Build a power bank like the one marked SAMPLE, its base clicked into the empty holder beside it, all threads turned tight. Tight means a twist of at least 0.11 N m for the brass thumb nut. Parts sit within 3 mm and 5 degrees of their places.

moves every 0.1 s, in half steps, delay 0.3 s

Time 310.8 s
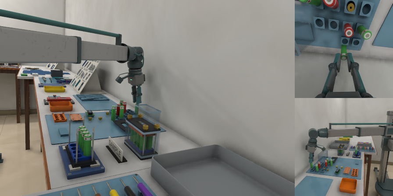C511 R493553501514598511436500577017e474497473

R482416442500486500500
R471442410500478500500
R461464385500470500500
R457478374500462500500
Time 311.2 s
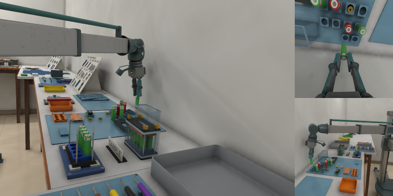C511 R493542500513598511435500576017e474488471

R459480373500458500500
R460480375498456501500
R462482378498456501500
R461482381498454501500
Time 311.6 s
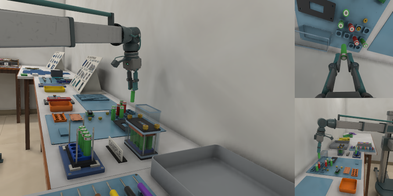C511 R487533482511598514423500564017e468480452

R462482383500454500500
R463482385500454500500
R463484386500454500500
R463484389498454501500
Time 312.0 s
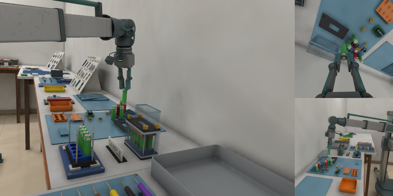C511 R480530460507598516409500541017e463478429

R464482388500454500500
R463482386500456500500
R462482383500456500500
R460482379498454501500
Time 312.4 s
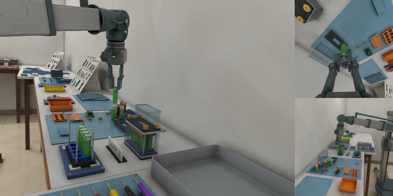C511 R473527439502598518401500514017e458475409

R459480377498454501500
R460482375498456501500
R459480373500460500500
R459480373500462500500
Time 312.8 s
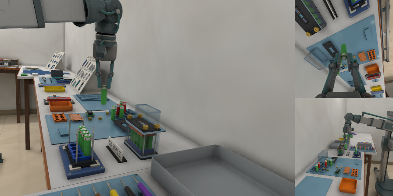C511 R467524419498598518401500486017e454473389

R461500385500468500500
R470532408498476501500
R481572440497484499500
R491602469
